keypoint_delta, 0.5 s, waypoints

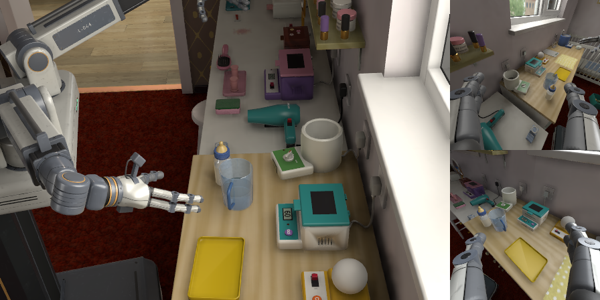R -162 776 909, 72 46 52, 61 -8 -78, 126, tips 0 -75 146, 12 74 147, -12 74 147. L -48 665 1595, 51 37 -78, -83 0 -55, 126, tips 0 75 145, 12 -74 147, -12 -74 147. Camera 1930, -4 60 80, 100 7 0

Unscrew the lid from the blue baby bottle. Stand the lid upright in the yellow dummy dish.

R510499509512499483483511513t500514499i500486499m500486499 L497508493519500512484499489t500486500i500514500m500514500
